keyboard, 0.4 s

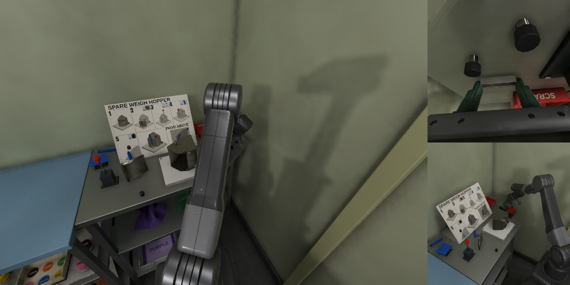R 90 582 850, -26 76 59, -92 0 -40, 57. Base. Camera 601, 0 59 81, 100 0 0

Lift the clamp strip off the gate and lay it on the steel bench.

> f4 z12
